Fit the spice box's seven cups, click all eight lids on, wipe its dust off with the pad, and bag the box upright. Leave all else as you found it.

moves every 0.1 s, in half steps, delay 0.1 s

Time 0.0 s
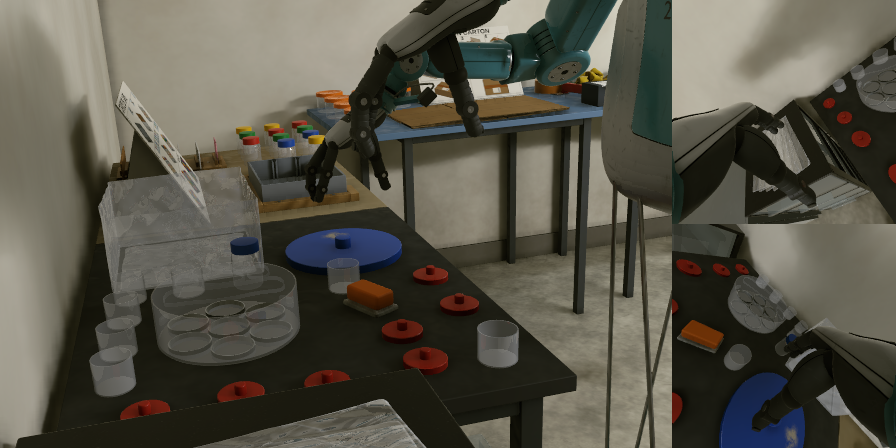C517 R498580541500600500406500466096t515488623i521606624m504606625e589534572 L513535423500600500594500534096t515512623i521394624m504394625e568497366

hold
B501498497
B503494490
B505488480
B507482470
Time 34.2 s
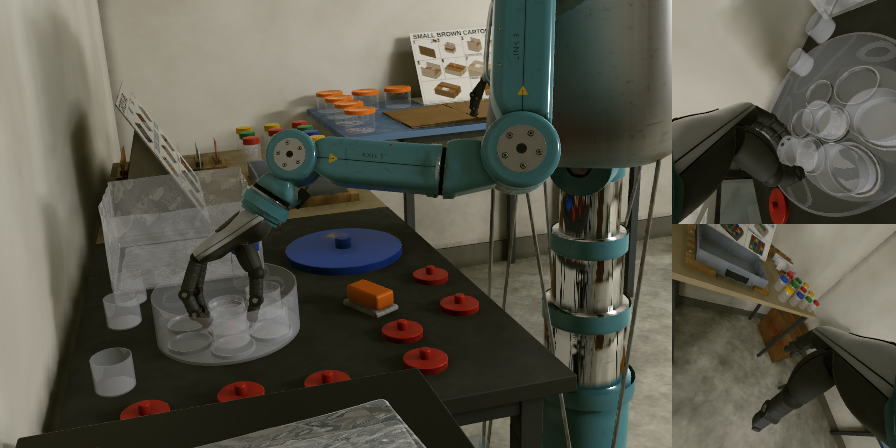C517 R590580692500600500418500557096t515488623i521606624m504606625e668534636 L454602474501596472600500503043t515484624i524426625m507426626e549555474

L499510502t501490499
hold
hold
Lt501493500i500503500m500504499
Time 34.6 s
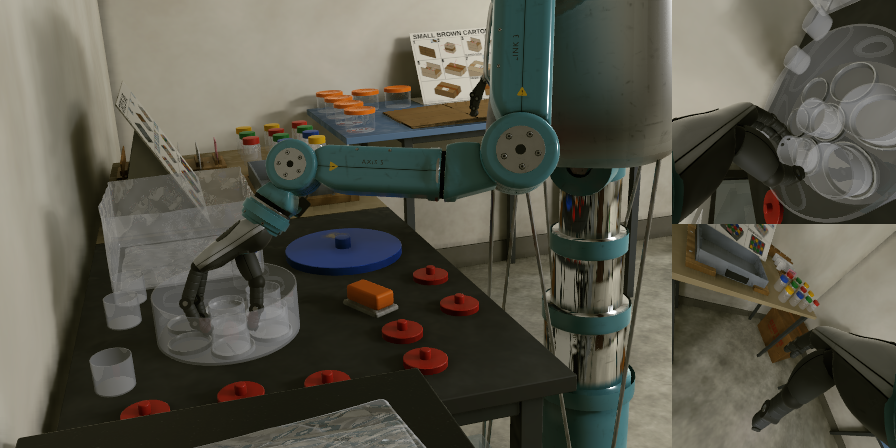C517 R590580692500600500418500557096t515488623i521606624m504606625e668534636 L454605474501596472600500503044t515485625i524426625m507426626e549555475

Lt500498500i500501500m500501500
L501498498t500501500i500499500m500499500
Lt500501500i500499500m500498500
Lt500501500i500498500m500498500
L499496502t500502500i500497500m500498500
L499478502t500505500i500494500m500493500
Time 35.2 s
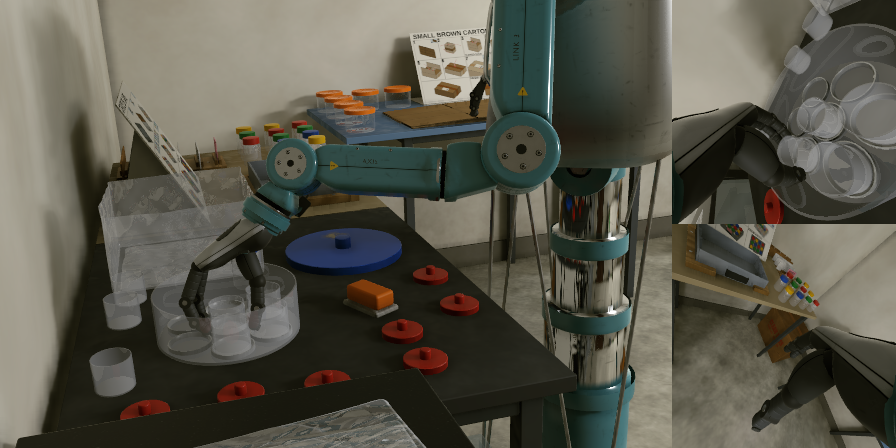C517 R590580692500600500418500557096t515488623i521606624m504606625e668534636 L454604474501596472600500503048t515487625i524424626m507424626e549555474

L496454502t500507500i500492500m500491500
L482436509504496501500t500504500
L460430524510490499500i500496500
L435446541514484500500
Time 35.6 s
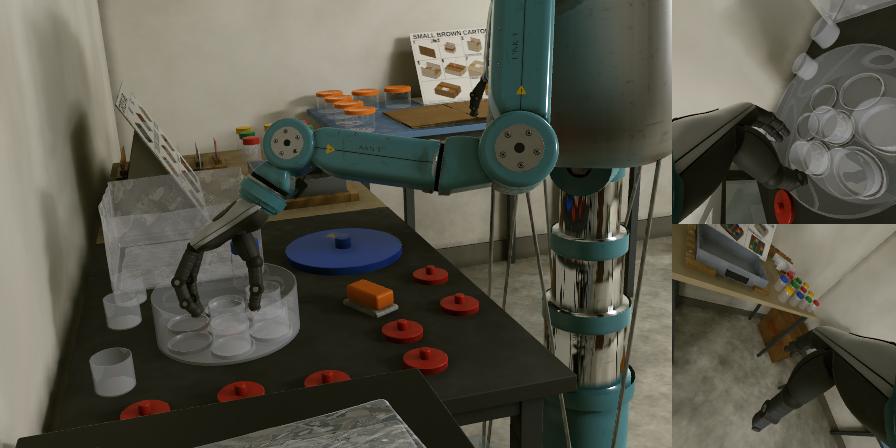C517 R590580692500600500418500557096t515488623i521606624m504606625e668534636 L452596475501596473600500504061t515492625i524416626m507416626e547554474

L417470553516482501500
L408486559515482503500
L404490561515482503500
L405494560514482504500
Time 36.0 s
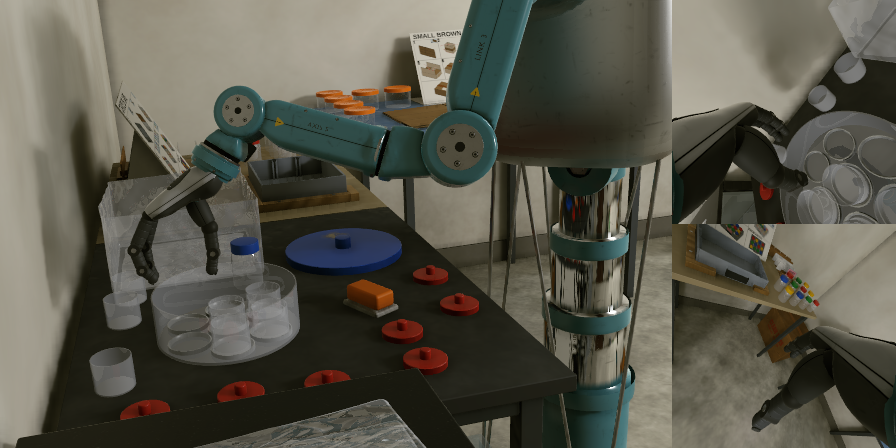C517 R590580692500600500418500557096t515488623i521606624m504606625e668534636 L434588488503599486598500518062t515492625i524415626m507415626e524552487

L408498559514482504500
L418510556514484504500
L431522546513486506500
L457532529508490506500
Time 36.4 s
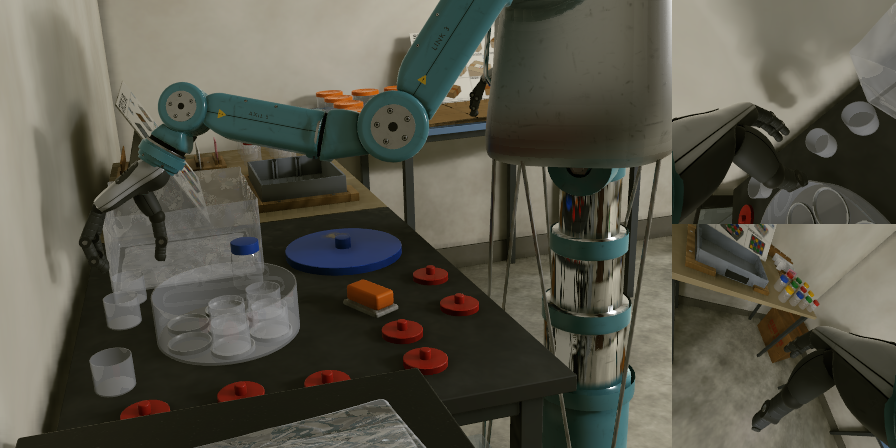C517 R590580692500600500418500557096t515488623i521606624m504606625e668534636 L415589500502600497595499531062t515492625i524415626m507415626e508544499

L482532512505494503500
L495522504
hold
hold
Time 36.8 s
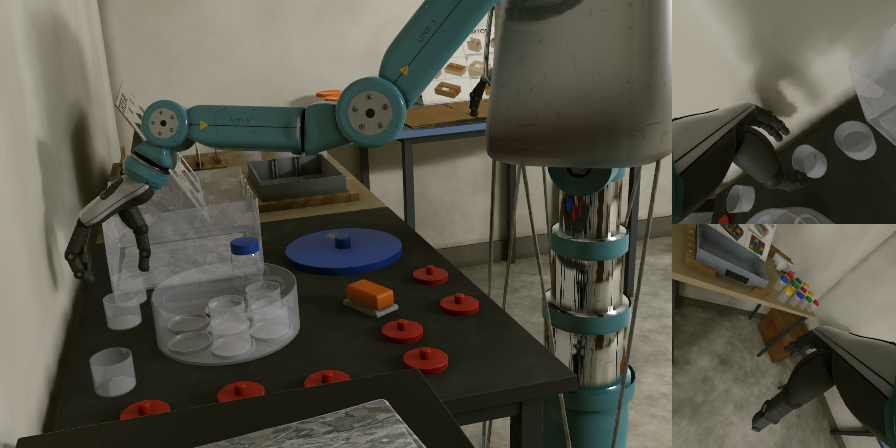C517 R590580692500600500418500557096t515488623i521606624m504606625e668534636 L411594503501600500594500534062t515492625i524415626m507415626e506543501

hold
L503532499t500495500i500505500m500505500
L503560499
L502560501t500495500m500505500
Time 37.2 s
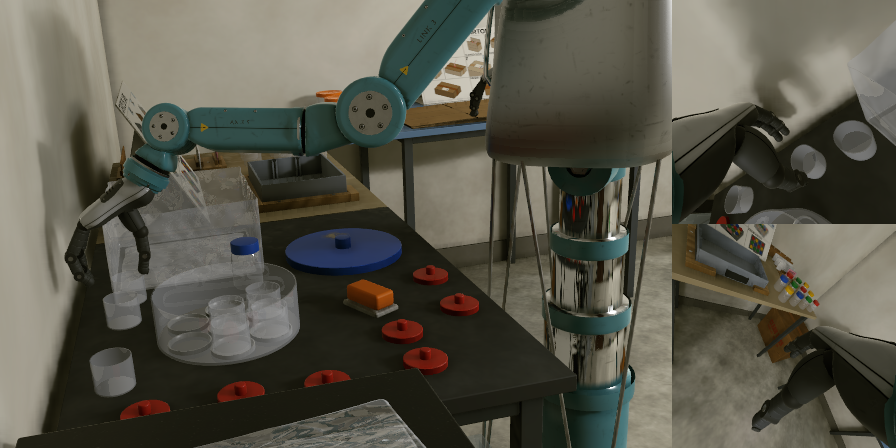C517 R590580692500600500418500557096t515488623i521606624m504606625e668534636 L411596503500600500594500534061t515491625i524416626m507416626e506543501

L500538500t500496500i500505500m500506500
L500518500t500496500i500505500m500506500
Lt500496500i500505500m500506500
Lt500496500i500506500m500506500
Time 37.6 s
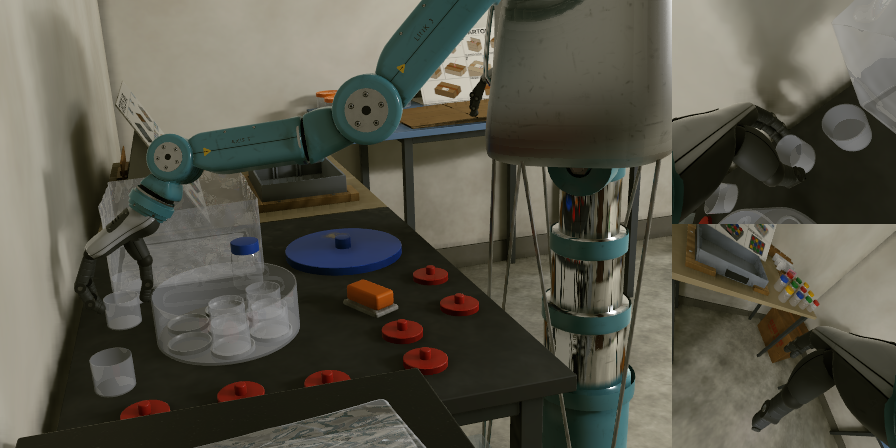C517 R590580692500600500418500557096t515488623i521606624m504606625e668534636 L411605503500600500594500534047t515485625i524423626m507424626e505542502

Lt500501500i500506500m500501500
Lt500496500i500501500m500502499
Lt500491499i499502499m499503498
Lt501488498m499504498
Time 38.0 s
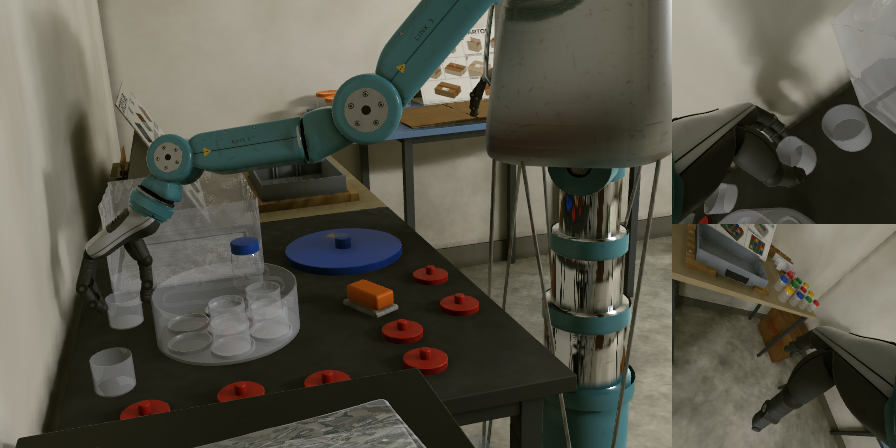C517 R590580692500600500418500557096t515488623i521606624m504606625e668534636 L411605503500600500594500534045t515487625i524426626m507426626e505542502

L500498500i499503499
L500482500i500506499m500506499
L500462500t500491499
L503438499
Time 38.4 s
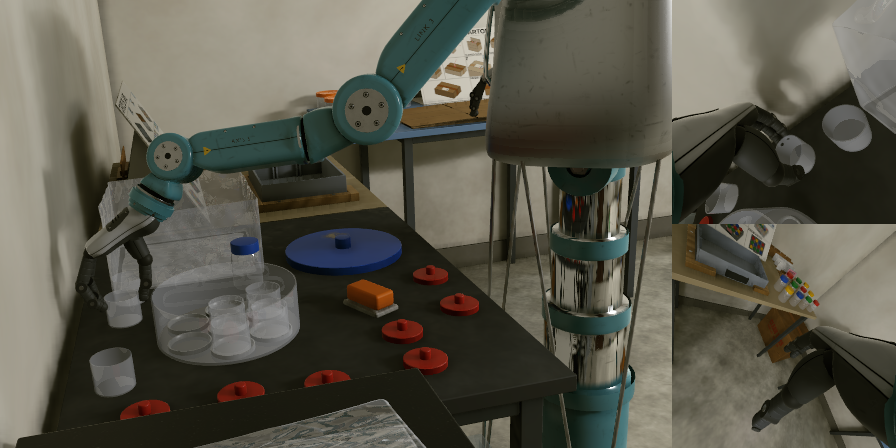C517 R590580692500600500418500557096t515488623i521606624m504606625e668534636 L411603503500600500594500534043t516484624i524425625m506426625e506543501

L509424501
L534426503500502500500
L560436504500504500500
L582454504
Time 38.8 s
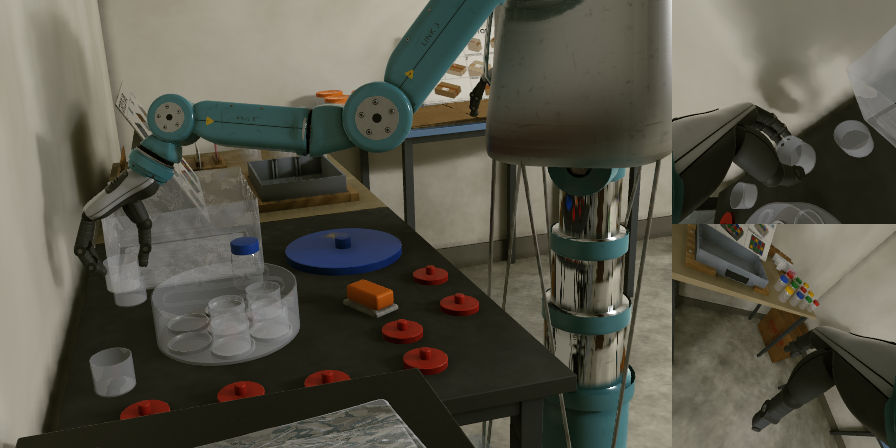C517 R590580692500600500418500557096t515488623i521606624m504606625e668534636 L416588503500600500594500533043t515484624i524426625m506427625e513548499

L594470507500502500500
L598484507
L597492506499502497500e577530481
L585506506e568520463
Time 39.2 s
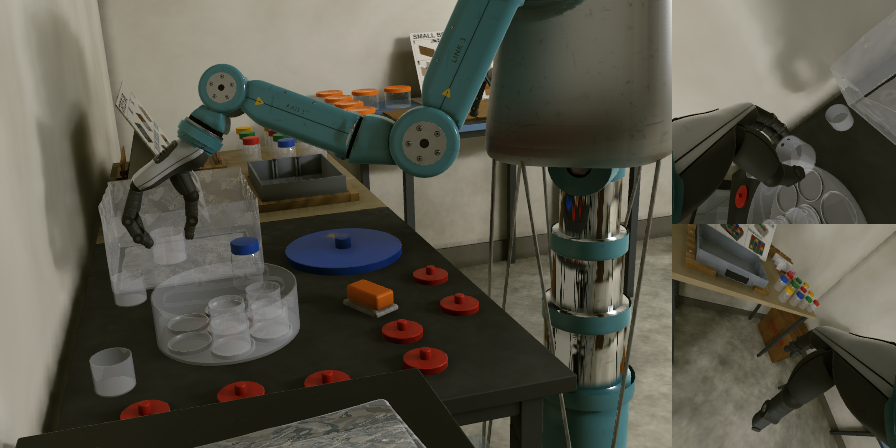C517 R590580692500600500418500557096t515488623i521606624m504606625e668534636 L433582504499600500595501532043t515484624i524426625m506427625e525554497

L569518505501502498500e559514462
L541526503
L518528502
L504518501
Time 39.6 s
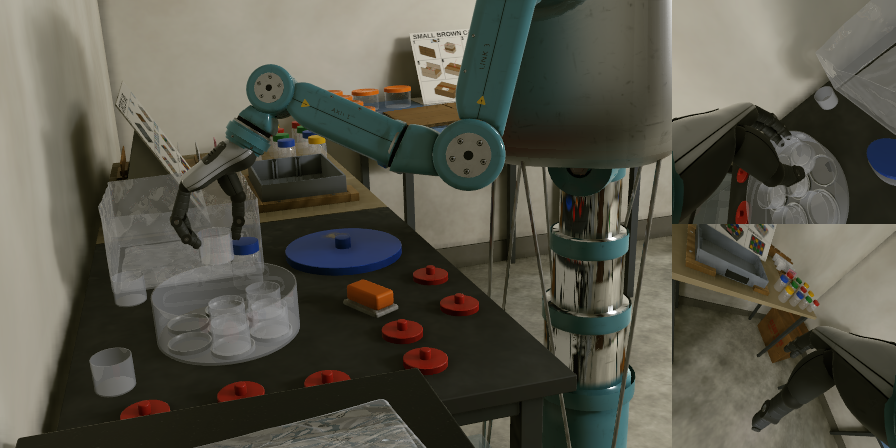C517 R590580692500600500418500557096t515488623i521606624m504606625e668534636 L448585505499600500595500531043t515484624i524426625m506427625e539558491

hold
hold
L498526499e503498485
L497550501e505496474
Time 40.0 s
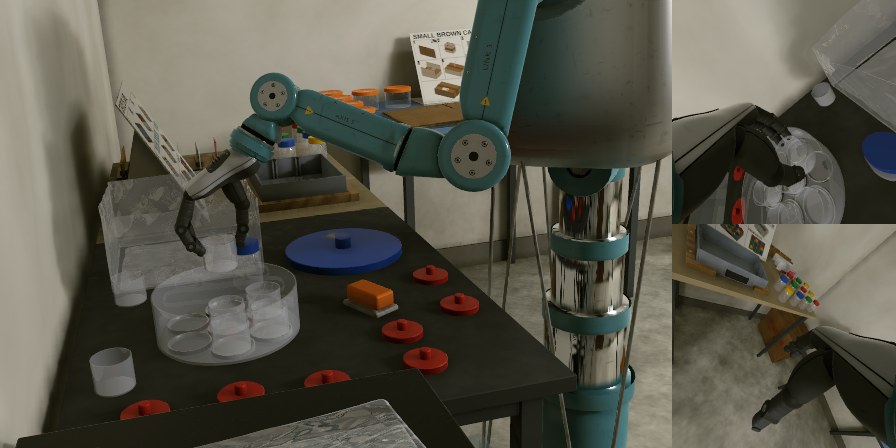C517 R590580692500600500418500557096t515488623i521606624m504606625e668534636 L448587505500600500595500531043t515484624i524426625m506427625e539558490

L500562500e508498481
L500558500
L500546500
L500532500
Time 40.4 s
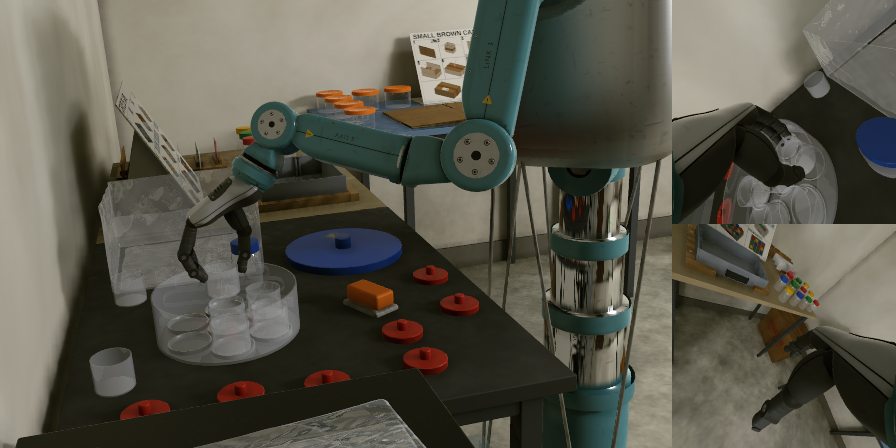C517 R590580692500600500418500557096t515488623i521606624m504606625e668534636 L448598505500600500595500531043t515484624i524426625m506427625e540558488

L500524500
L500520500
hold
hold
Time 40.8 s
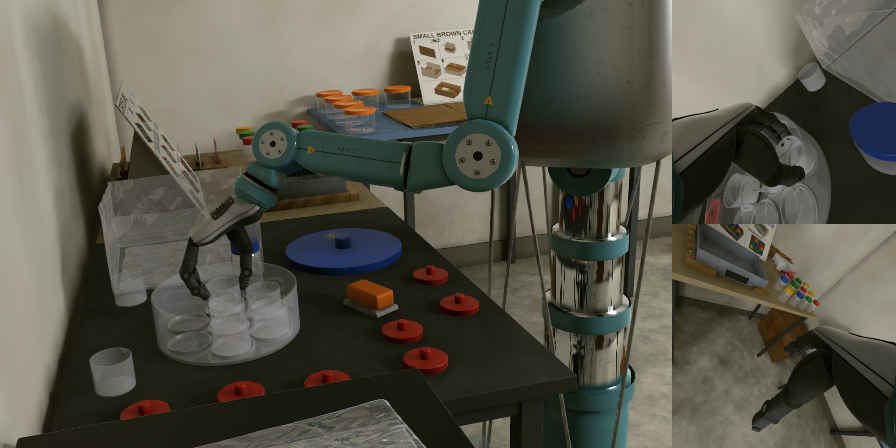C517 R590580692500600500418500557096t515488623i521606624m504606625e668534636 L448604505500600500595500531043t515484624i524426625m506427625e541558489

hold
Lt500492499i499503499m500504499
Lt500497500i500501500m500501500
L500498500t500501500i500499500m500499500
Lt500501500i500499500m500499500
Lt500502500i500498500m500498500
L500496500t500502500i500498500m500498500
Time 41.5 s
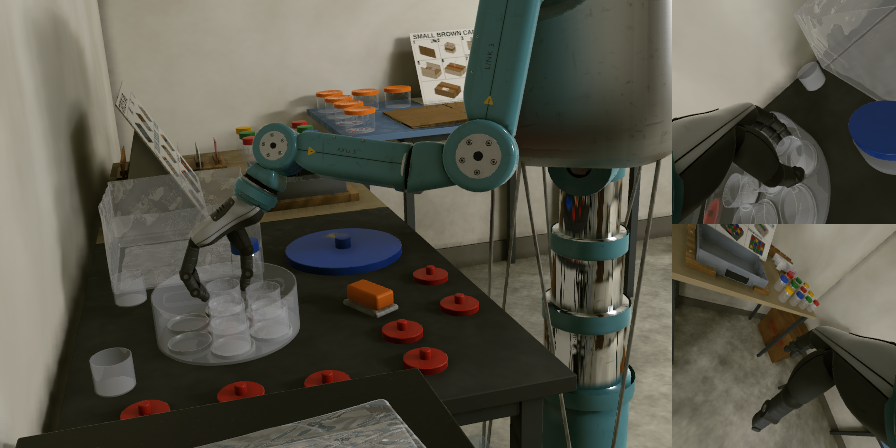C517 R590580692500600500418500557096t515488623i521606624m504606625e668534636 L448604505500600500595500531046t515486624i524424625m506425625e541558489

L500478500t500505500i500494500m500493500
L499458497498502499500t500506500i500491500m500490500
L491442484496512499500t500504500
L479434467494520498500i500496500
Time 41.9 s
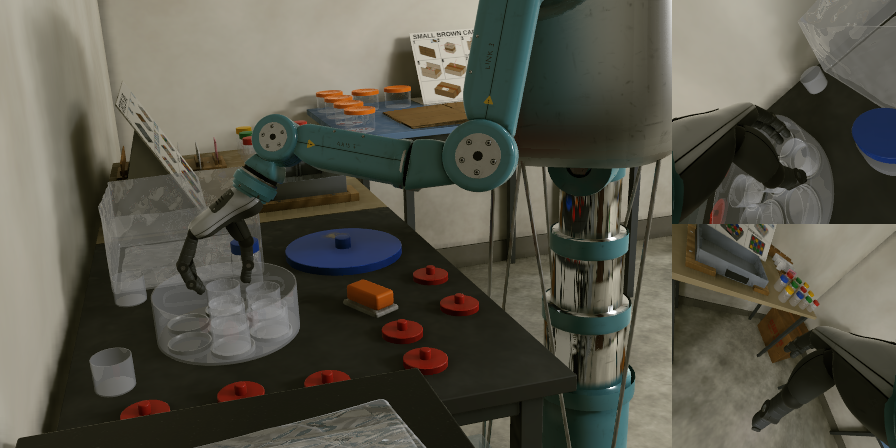C517 R590580692500600500418500557096t515488623i521606624m504606625e668534636 L448598505500600500596500529059t515491624i524417625m506417626e539557486

L467448442489528498500
L457468424488534497500
L452484413487536498500
L449490411487534501500
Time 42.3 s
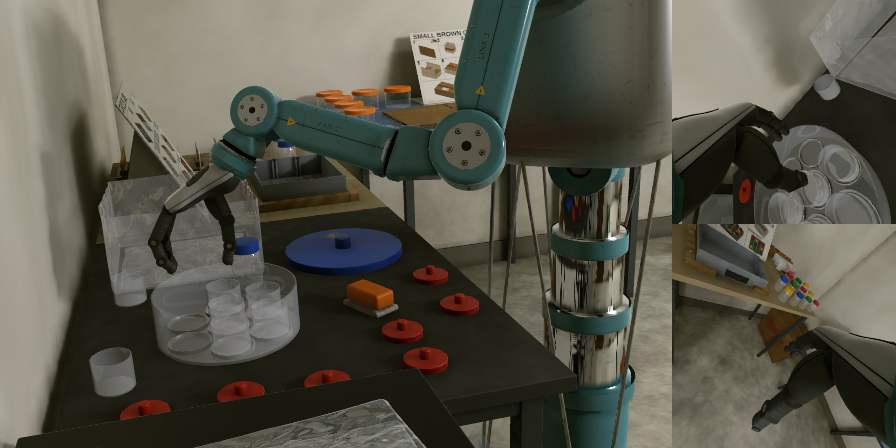C517 R590580692500600500418500557096t515488623i521606624m504606625e668534636 L441589494501600493599500511062t515492624i524415625m506415626e533553477

L449494411487534501500
L450496412487536501500
L452500413487536501500
L454504414488534504500
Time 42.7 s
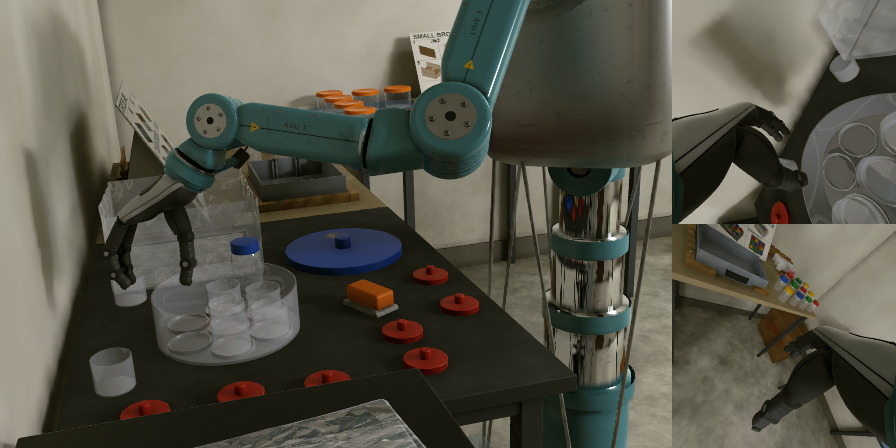C517 R590580692500600500418500557096t515488623i521606624m504606625e668534636 L429588472497598482598500481062t515492624i524415625m506415626e524540461

L457512424489532505500
L465522436489528505500
L480528461491518503500
L492530483494510501500
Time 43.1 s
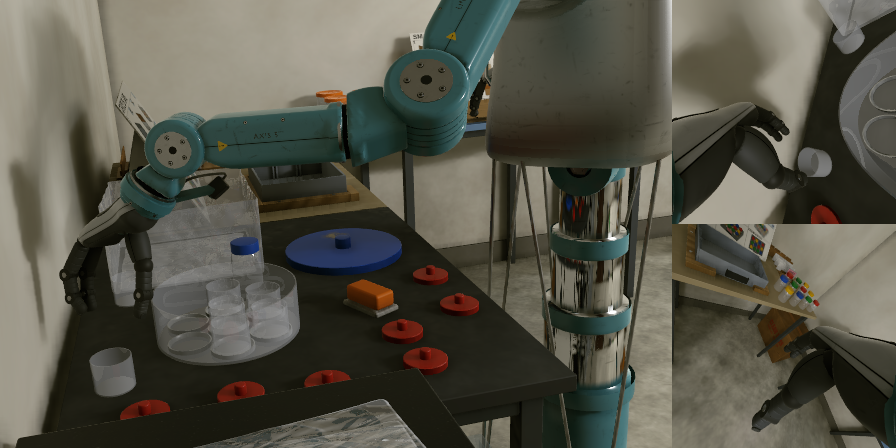C517 R590580692500600500418500557096t515488623i521606624m504606625e668534636 L421591457490596476592500461062t515492624i524415625m506415626e517533458

L498520496
L500508500500502500500
hold
hold
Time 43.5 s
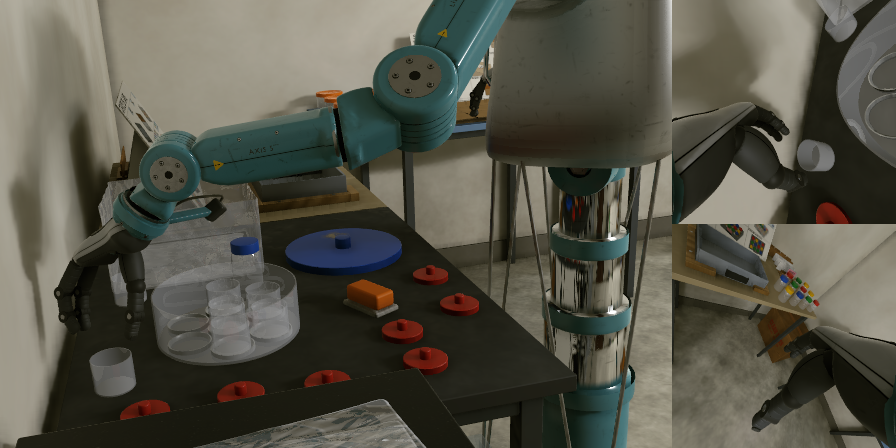C517 R590580692500600500418500557096t515488623i521606624m504606625e668534636 L420594456489596475591500458062t515492624i524415625m506415626e516533459

L502530501t500496500i500503500m500503500
L502558501t500494500i500505500m500505500
L501558503i500505500m500505500
L499538502t500495500i500505500m500505500
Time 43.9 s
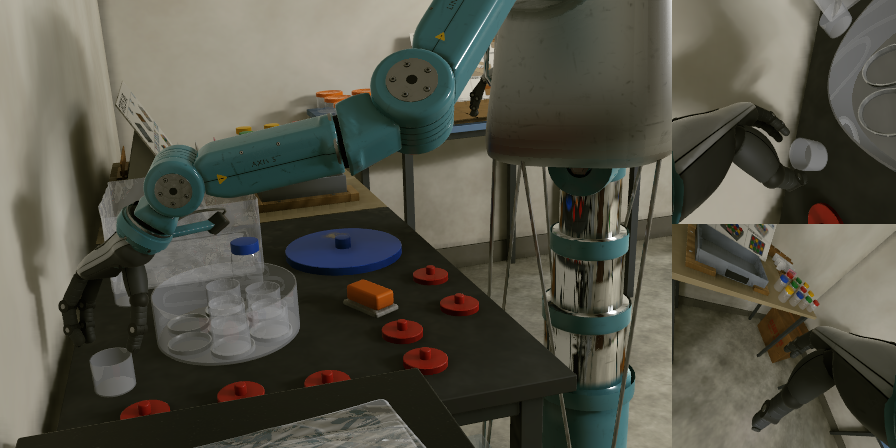C517 R590580692500600500418500557096t515488623i521606624m504606625e668534636 L420600456489596475591500458057t515489624i524417625m506417626e515535461

L502518501t500496500i500505500m500505500
Lt500496500i500505500m500505500
L500500500t500496500i500505500m500506500
Lt500501500i500505500m500501500
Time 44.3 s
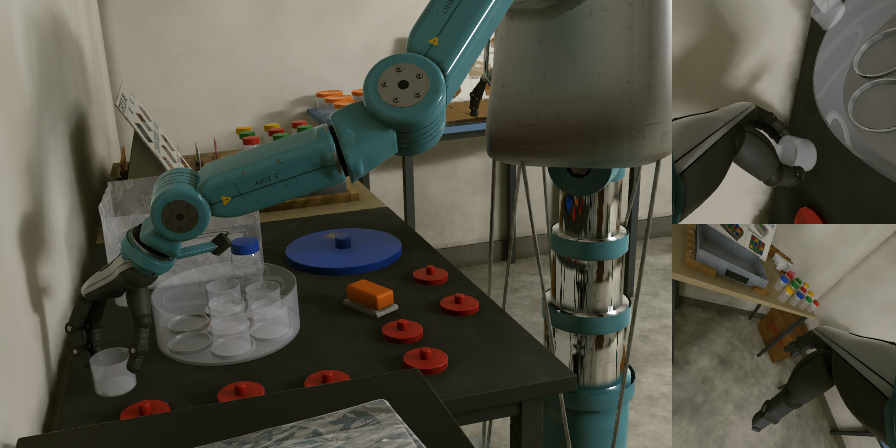C517 R590580692500600500418500557096t515488623i521606624m504606625e668534636 L420605456489596475591500458047t515485624i524423625m506423626e514536464

Lt500497500i500501500m500501499
Lt500492499i499501500m500502499
Lt501489499i499502500m500504499
L500498500i499503499
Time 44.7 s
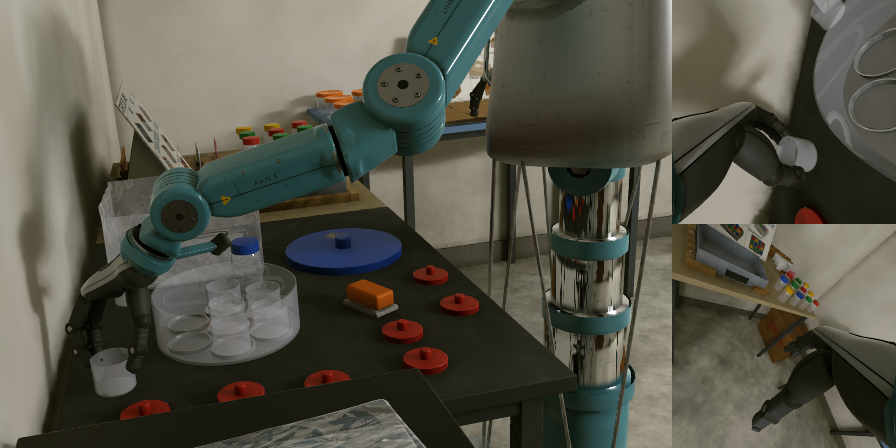C517 R590580692500600500418500557096t515488623i521606624m504606625e668534636 L420605456489596475591500458044t515483624i524424626m506424625e514536464

L500482500t501490499i500506499m500506499
L502464501500502500500
L507446504500510500500
L511436512500522500500
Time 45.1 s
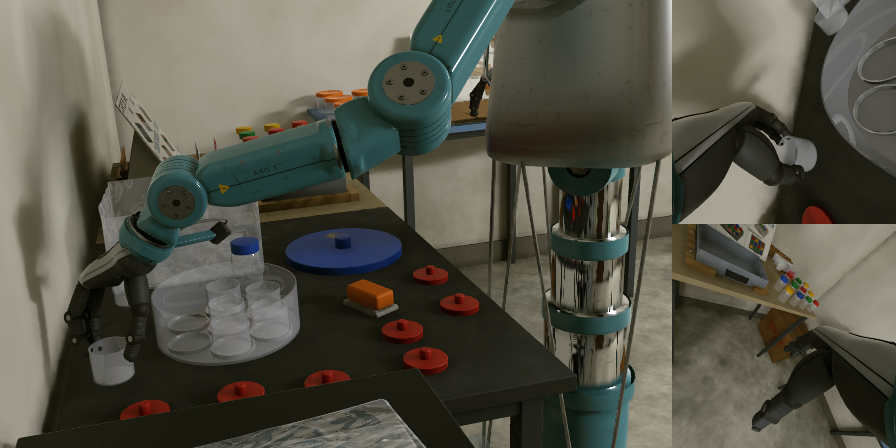C517 R590580692500600500418500557096t515488623i521606624m504606625e668534636 L421600456488596475590500456043t515483624i524425625m506425625e515535462

L522434524500530500500
L532438538500532500500
L542450549500534500500
L547462555502534501500
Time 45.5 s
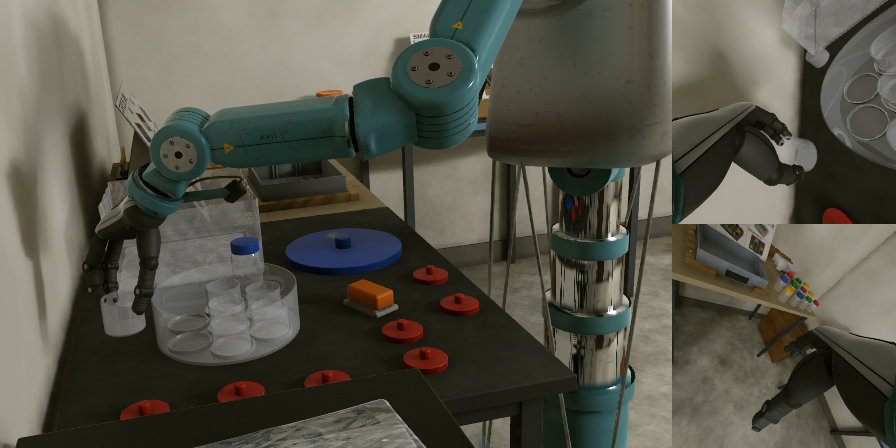C517 R590580692500600500418500557096t515488623i521606624m504606625e668534636 L427586464482596478577500436043t515483625i524425625m506425625e523531451

L551474560503534499500
L551486560501534498500
L544502553501530498500
L534516539501524498500
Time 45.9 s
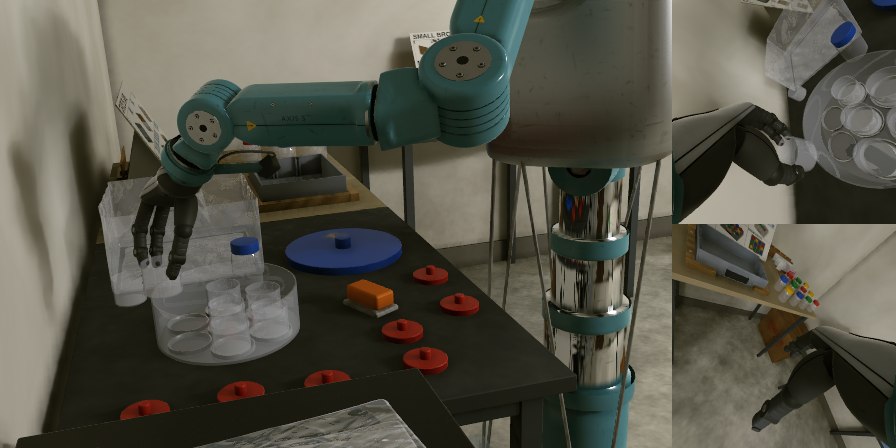C517 R590580692500600500418500557096t515488623i521606624m504606625e668534636 L436582475478596483561500421043t515483625i524425625m506425625e528530448

L521526523500516500500
L508526510500510500500
L502516501
hold
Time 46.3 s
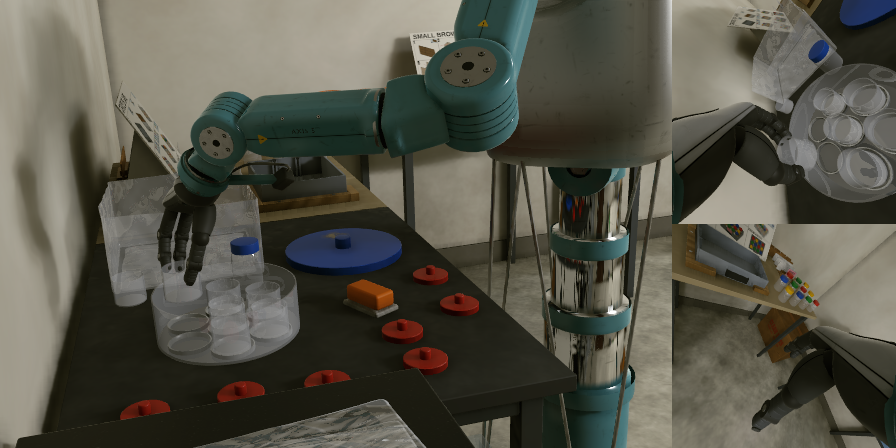C517 R590580692500600500418500557096t515488623i521606624m504606625e668534636 L440587480476596485552500415043t515483625i524425625m506425625e530532448

L500502500
hold
L500504500
L500526500
L500548500
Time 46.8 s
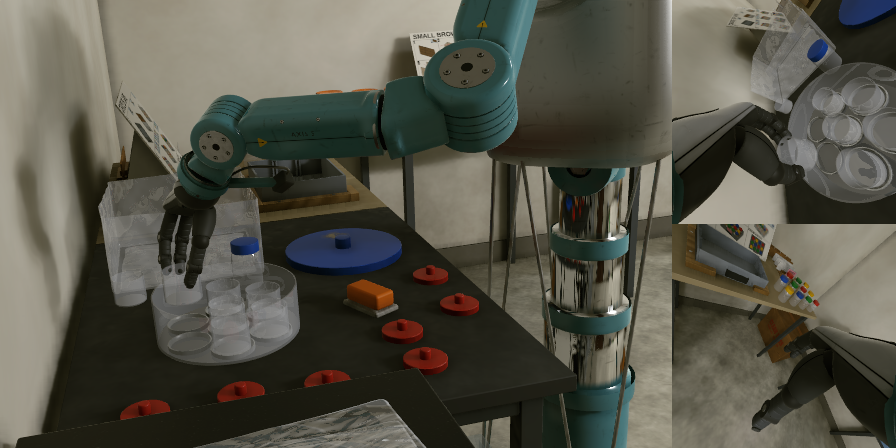C517 R590580692500600500418500557096t515488623i521606624m504606625e668534636 L440589480476596485552500415043t515483625i524425625m506425625e530533449

L500558500
L502556501
L500546500
L500534500
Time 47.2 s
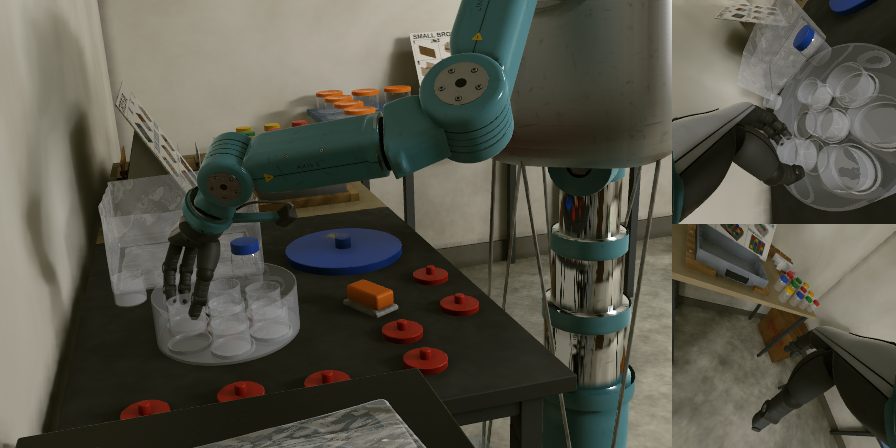C517 R590580692500600500418500557096t515488623i521606624m504606625e668534636 L440600480476596485552500415043t515483625i524425625m506425625e530536452

L500524500
L501518498
L500510500
hold
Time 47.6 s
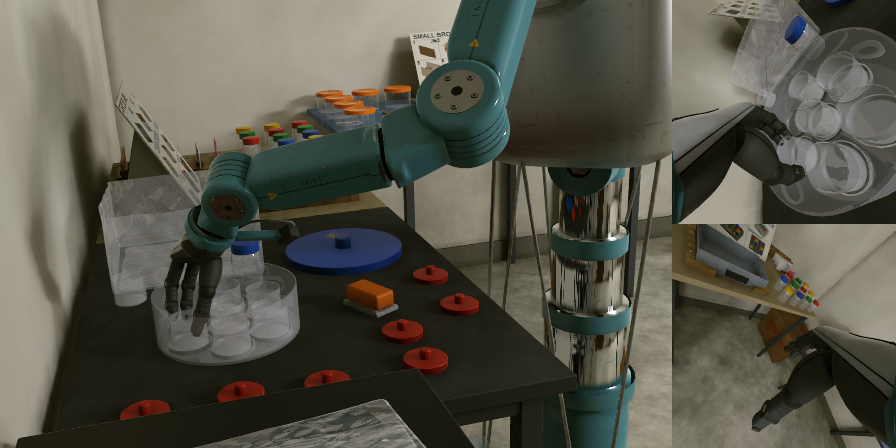C517 R590580692500600500418500557096t515488623i521606624m504606625e668534636 L440605480476596486552500415043t515483625i524425625m506425625e529538455

hold
Lt500493499i499503500m500504499
L500500500t500498500i500501500m500501500
Lt500501500i500499500m500499500
Lt500501500i500499500m500499500
Lt500502500i500498500m500498500
L500496500t500502500i500497500m500497500
L500480500t500505500i500494500m500494500
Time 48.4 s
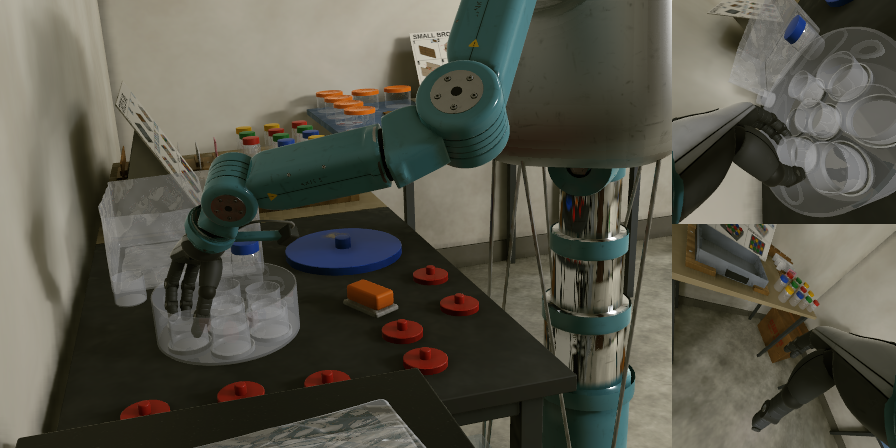C517 R590580692500600500418500557096t515488623i521606624m504606625e668534636 L440604480476596485552500415048t515486625i524423625m506422626e529538455

L500460500t500506500i500492500m500492500
L495448504501492498500
L491448511503482495500
L483456522507472493500
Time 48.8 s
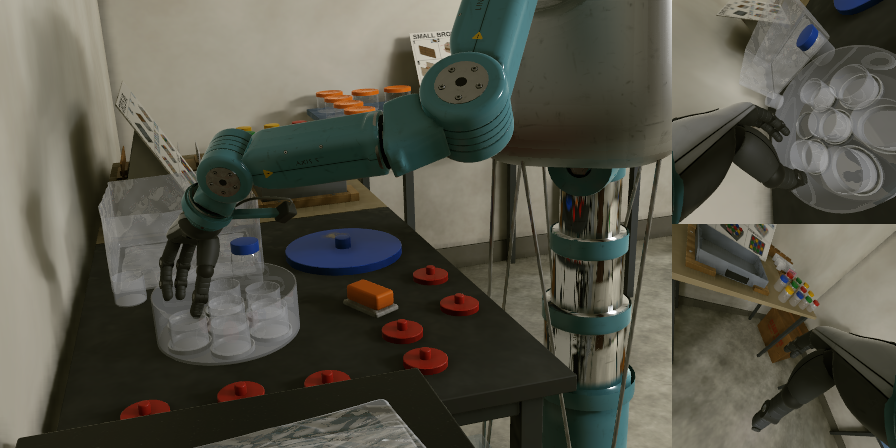C517 R590580692500600500418500557096t515488623i521606624m504606625e668534636 L439596480478596485556500417061t515491625i524416625m506415626e529536452

L475466531507466493500
L469476539507466493500
L468484541507466493500
L468490541507464493500
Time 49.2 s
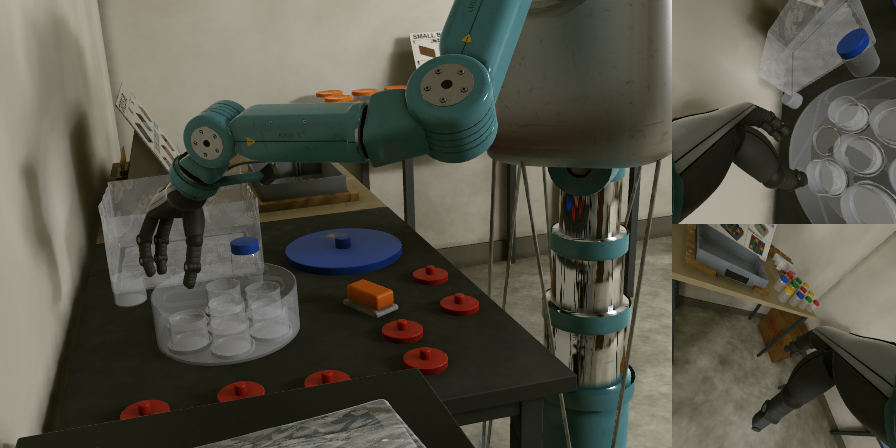C517 R590580692500600500418500557096t515488623i521606624m504606625e668534636 L434590487487598486573500432062t515492625i524415625m506414626e526536454

L470494542509464494500
L469494544511466495500
L469496544511466495500
L467496543509464497500
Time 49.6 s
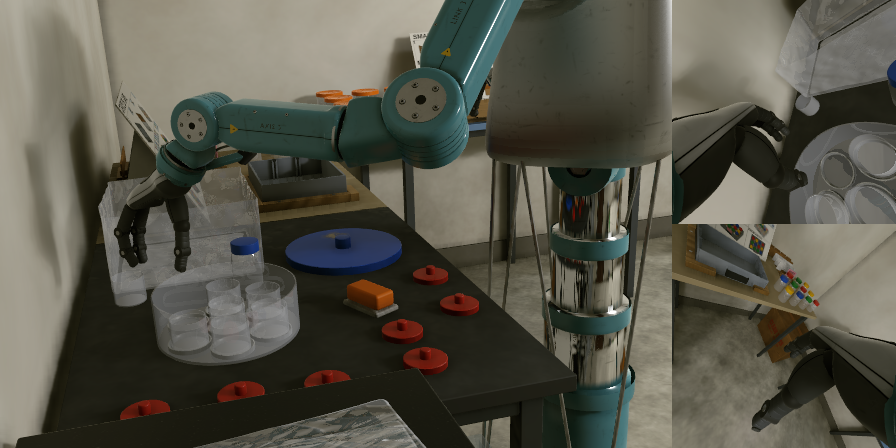C517 R590580692500600500418500557096t515488623i521606624m504606625e668534636 L428588496495599490589500453062t515492625i524415625m506414626e520540464

L468496541509464497500
L470498542509466497500
L470498542511466498500
L470498542510466499500
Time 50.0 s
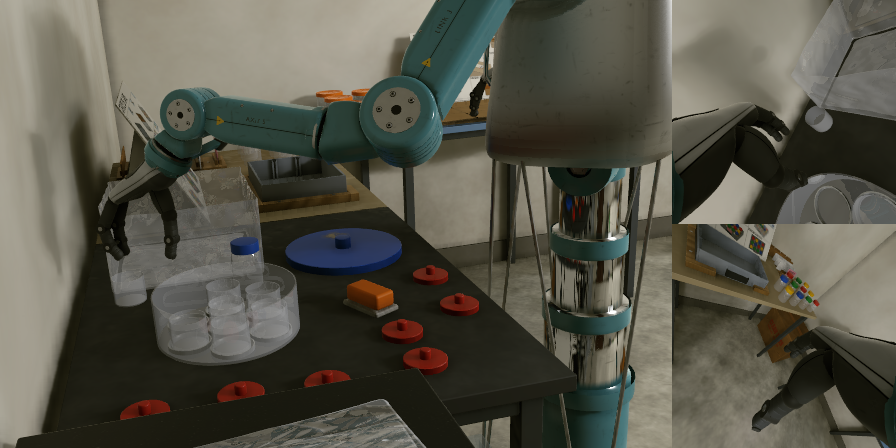C517 R590580692500600500418500557096t515488623i521606624m504606625e668534636 L421588506500600497598500478062t515492625i524415625m506414626e514543476

L470498542510466499500
L468500541510466499500
L471502541511466502500
L471506541511464502500
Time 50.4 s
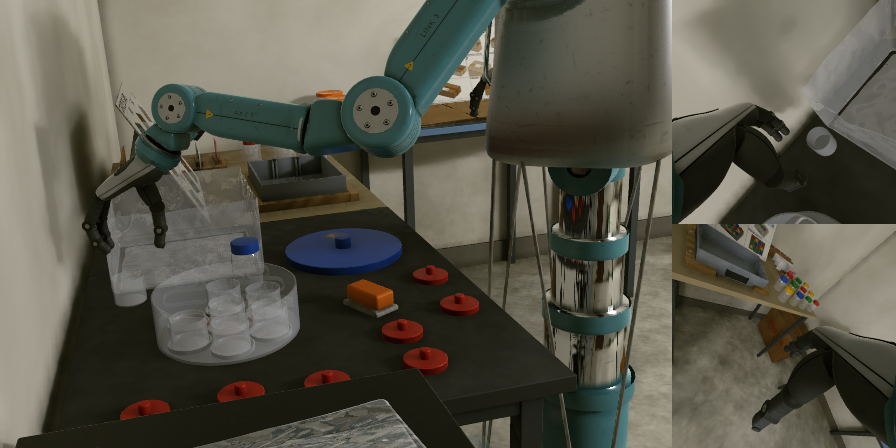C517 R590580692500600500418500557096t515488623i521606624m504606625e668534636 L415587515500600505600500504062t515492625i524415625m506414626e509543489

L472510539511466502500
L477516535508470503500
L483522525506474502500
L491524513505482503500
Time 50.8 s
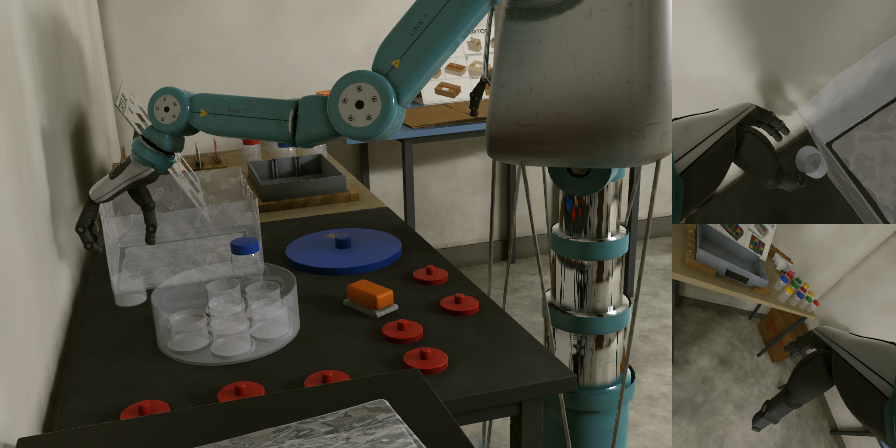C517 R590580692500600500418500557096t515488623i521606624m504606625e668534636 L409591523497599512596500529062t515492625i524415625m506414626e504541503

L497522505503490502500
L500514500
L500506500500498500500
hold
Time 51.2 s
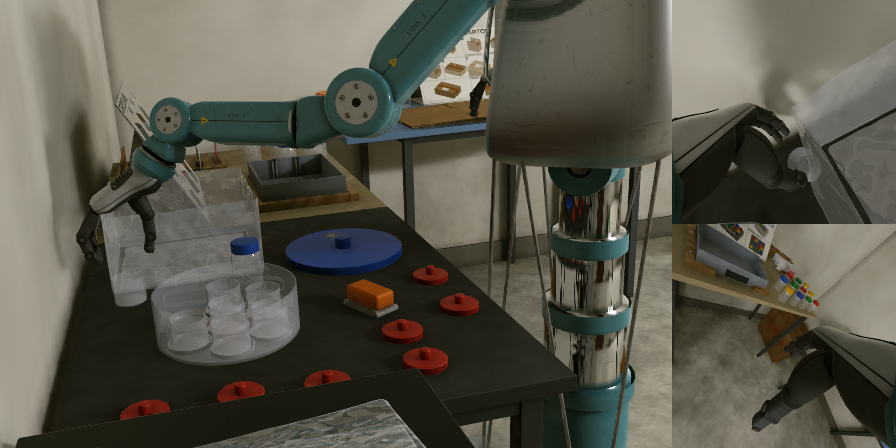C517 R590580692500600500418500557096t515488623i521606624m504606625e668534636 L408594524495599513594500534062t515492625i524415625m506414626e504541504

hold
L501530498t500497500i500503500m500503500
L501558498t500495500i500505500m500505500
L500558500t500495500m500505500
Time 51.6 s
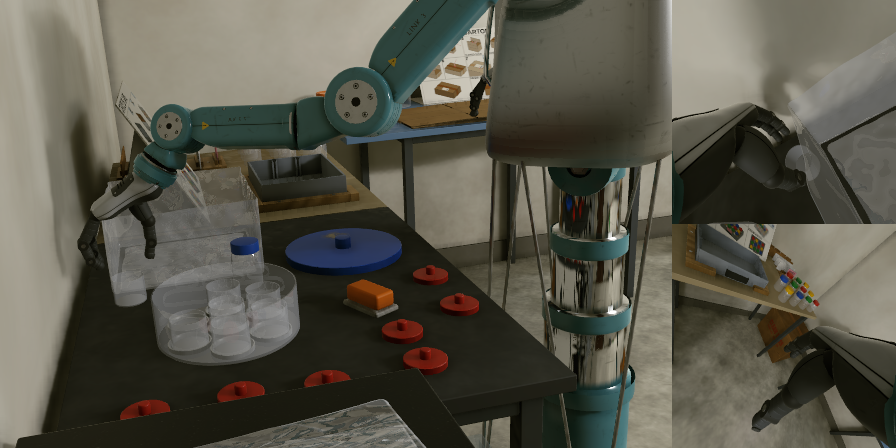C517 R590580692500600500418500557096t515488623i521606624m504606625e668534636 L408600524495599513594500534057t515490625i524418625m506417626e503540505

L500538500t500495500i500505500m500505500
L500518500t500496500i500505500m500505500
Lt500496500i500505500m500506500
L500500500t500496500i500505500m500506500
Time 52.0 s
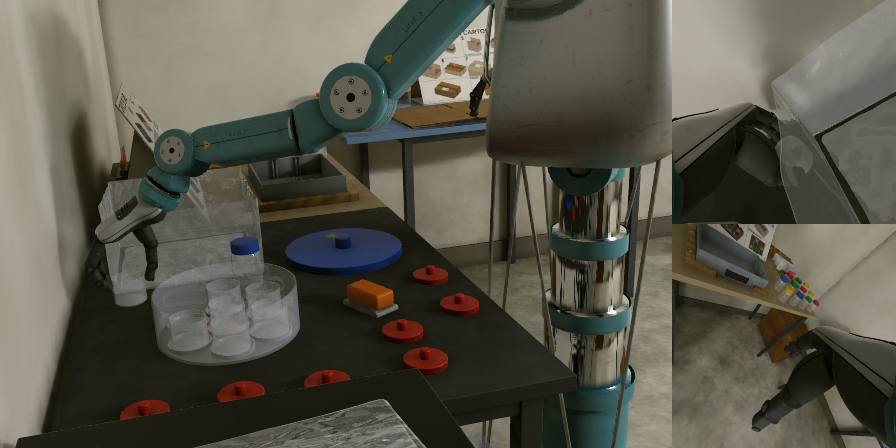C517 R590580692500600500418500557096t515488623i521606624m504606625e668534636 L408605524495599513594500534047t515485625i524423625m506422626e502539507

Lt500501500i500506500m500506500
Lt500498500i499501500m500501500
Lt500493499i499501500m500502499
Lt501488498i499502499m500502498
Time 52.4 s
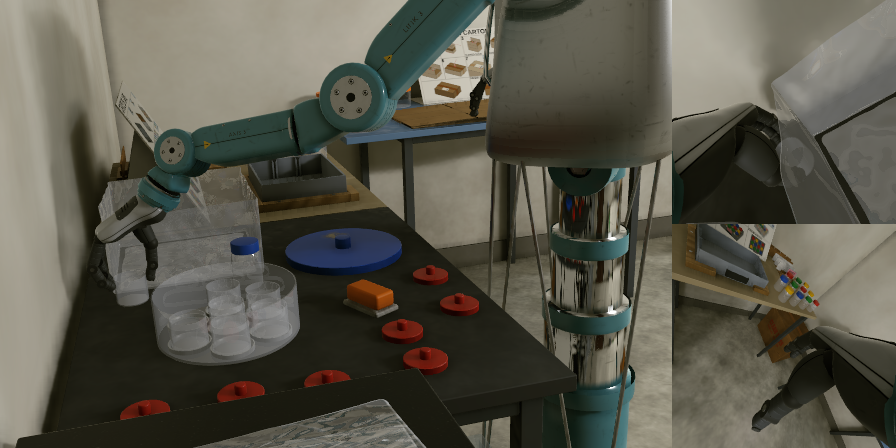C517 R590580692500600500418500557096t515488623i521606624m504606625e668534636 L408605524495599513594500534045t515486625i524425626m506425626e502539507

L500496500
L501480498500498500500t500490499i500506499m500506499
L504460493500494500500
L518448481500482500500
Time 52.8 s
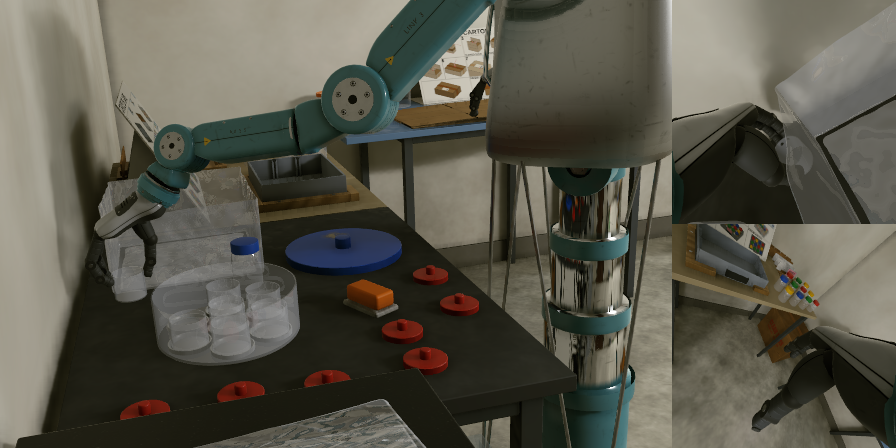C517 R590580692500600500418500557096t515488623i521606624m504606625e668534636 L409601523495599513593500536043t515484624i524426625m506425625e504541506

L531440468500472500500
L543442457500464500500
L550448449500462500500
L556456444500460500500
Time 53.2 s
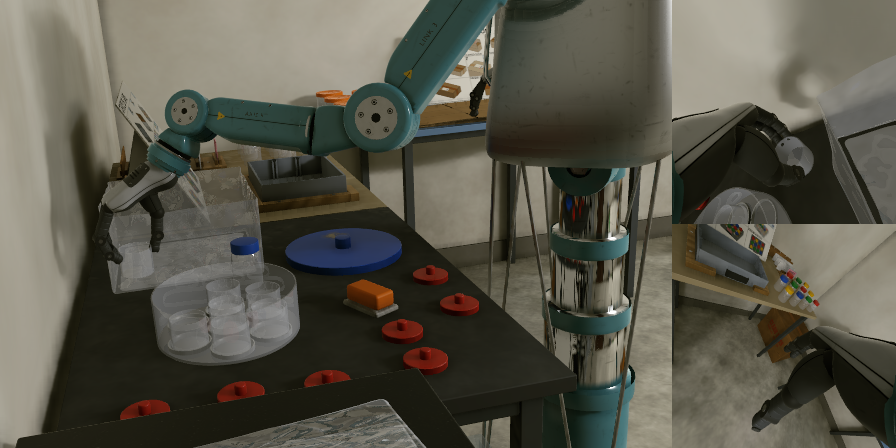C517 R590580692500600500418500557096t515488623i521606624m504606625e668534636 L417589515491599512582500557043t515484624i524426625m506426626e512547502

L559462440498460499500
L560470439499460497500
L561478440501462498500
L556494444500466500500
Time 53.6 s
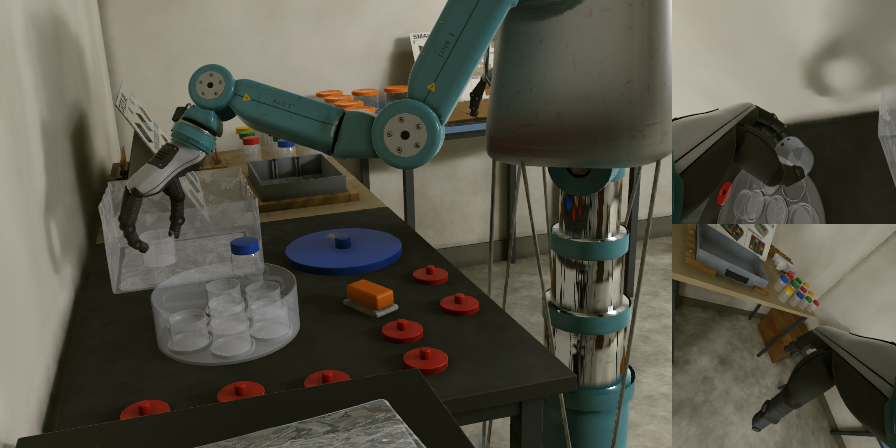C517 R590580692500600500418500557096t515488623i521606624m504606625e668534636 L430582502489599509563500578043t515484624i524426625m506426626e520552499

L546512452498470499500
L529524471498478499500
L511528488498486499500
L502518497
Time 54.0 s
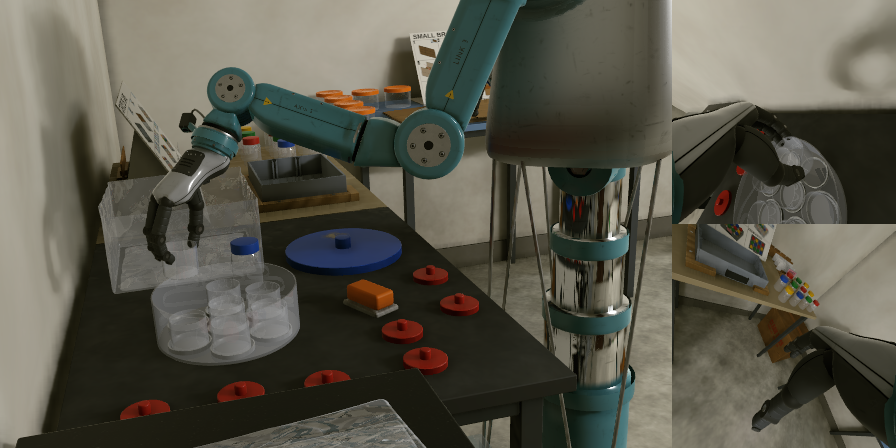C517 R590580692500600500418500557096t515488623i521606624m504606625e668534636 L436586495487599507549500587043t515484624i524426625m506426626e525554499

hold
hold
hold
L499526502
L499552502
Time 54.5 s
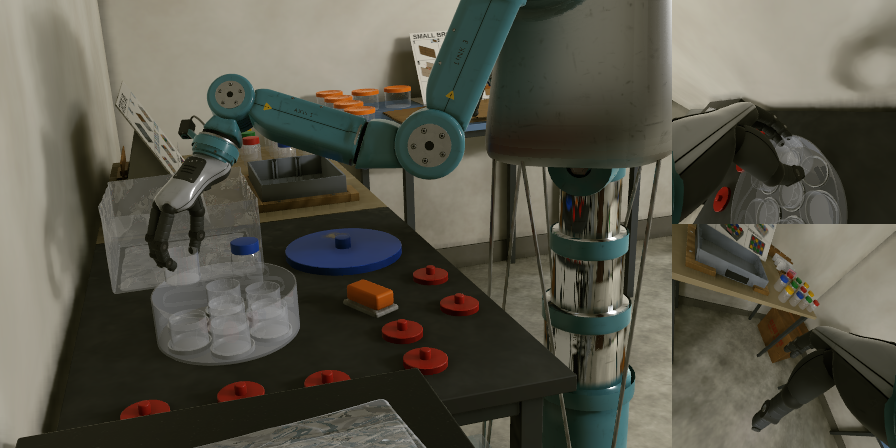C517 R590580692500600500418500557096t515488623i521606624m504606625e668534636 L436587495487599507548500588043t515484624i524426625m506426626e526555499

L499562502t501489499
L500556500
L500546500
L501534498
